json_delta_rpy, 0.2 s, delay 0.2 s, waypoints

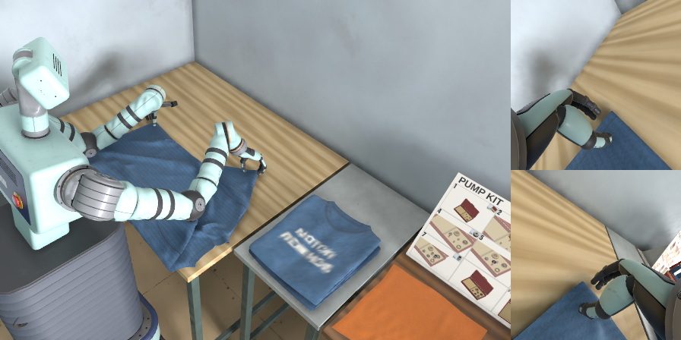R 650 -205 30, -1 0 -100, 73 -68 -1, 36, tips 13 15 105, 17 64 105, 4 63 105. L 546 259 31, 0 0 -100, -25 -97 0, 35, tips 13 -15 104, 18 -64 106, 3 -63 106. Base. Camera -207 -1027 1174, 52 49 -69, 72 -70 5

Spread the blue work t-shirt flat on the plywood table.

{"right": {"position": {"x": 0.3, "y": -0.6, "z": -5.4}, "rotation": {"roll": 0.0, "pitch": 0.0, "yaw": -1.9}, "thumb": {"thumb_x": 0.1, "thumb_y": -0.2, "thumb_z": 0.0}, "index": {"index_x": 0.0, "index_y": 0.1, "index_z": 0.0}, "middle": {"middle_x": 0.0, "middle_y": -0.1, "middle_z": -0.1}}, "left": {"position": {"x": 0.0, "y": -0.5, "z": -5.8}, "rotation": {"roll": -0.2, "pitch": -0.2, "yaw": 3.8}, "thumb": {"thumb_x": 0.1, "thumb_y": -0.3, "thumb_z": 0.0}, "middle": {"middle_x": 0.0, "middle_y": 0.5, "middle_z": 0.0}}, "base": {"forward": 1.0, "left": 0.0, "turn_left": 0.0}}
